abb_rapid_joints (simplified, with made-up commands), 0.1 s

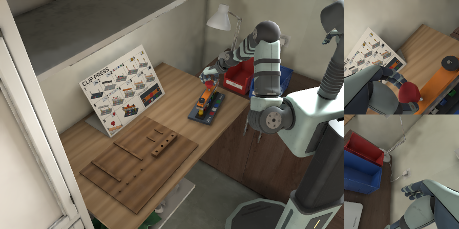R joints 171 67 44 117 79 -12 -45, 428 -350 317, 0 0 -100, 100 0 0, 81, tips 13 -10 103, 18 89 104, 3 90 105, -11 90 102. L joints 146 -11 8 110 28 -12 49, 528 226 168, 1 0 -100, -69 -73 -1, 37, tips 14 -14 104, 20 -64 105, 6 -64 105, -9 -36 47. Torso joints 754. Base. Camera -574 757 1091, 70 -21 -69, -30 -96 0
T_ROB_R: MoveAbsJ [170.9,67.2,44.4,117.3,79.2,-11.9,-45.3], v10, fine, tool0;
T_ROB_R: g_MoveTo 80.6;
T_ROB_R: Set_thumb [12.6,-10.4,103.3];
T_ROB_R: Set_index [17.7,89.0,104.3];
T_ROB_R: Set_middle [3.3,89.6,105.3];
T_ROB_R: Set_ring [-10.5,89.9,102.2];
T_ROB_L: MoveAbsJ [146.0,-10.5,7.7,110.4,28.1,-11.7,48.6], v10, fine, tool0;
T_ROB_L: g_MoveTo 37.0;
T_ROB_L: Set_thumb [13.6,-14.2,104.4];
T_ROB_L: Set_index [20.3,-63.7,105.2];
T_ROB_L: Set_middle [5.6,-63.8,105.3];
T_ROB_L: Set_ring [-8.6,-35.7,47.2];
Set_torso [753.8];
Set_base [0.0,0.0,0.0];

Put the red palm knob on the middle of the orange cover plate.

T_ROB_L: MoveAbsJ [145.9,-10.5,7.6,110.3,28.1,-12.0,48.3], v10, fine, tool0;
T_ROB_L: g_MoveTo 22.5;
T_ROB_L: Set_thumb [15.5,-37.5,98.4];
T_ROB_L: Set_index [18.7,-51.0,102.4];
T_ROB_L: Set_middle [5.3,-52.3,102.2];
T_ROB_L: Set_ring [-8.5,-35.4,47.9];
Set_base [-0.1,-0.1,0.0];
